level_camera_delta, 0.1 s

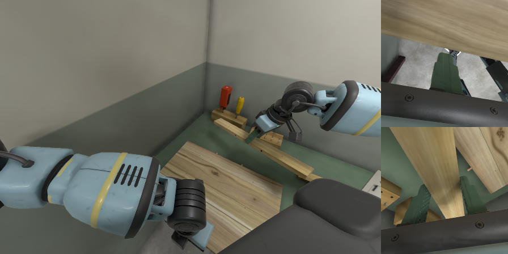R 244 383 386, -26 95 17, -84 -14 -52, 45. L -6 488 105, 0 100 0, 85 0 -53, 0. Base. Head -25 40. Camera 532, 0 64 76, 100 0 0

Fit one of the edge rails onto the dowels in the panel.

R486521511507483502490 L500500500 B500500500
